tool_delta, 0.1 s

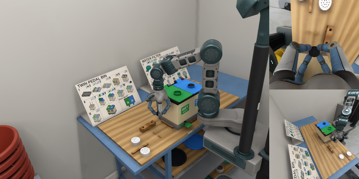R 72 772 1124, -1 100 1, -3 -1 100, 32, tips 0 -25 158, 26 0 157, 0 26 157, -26 0 157. Base. Camera 926, -5 48 88, 100 10 0

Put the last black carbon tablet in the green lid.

R494504446500499500485t500510496i486500494m500485494r513500494 B500500500
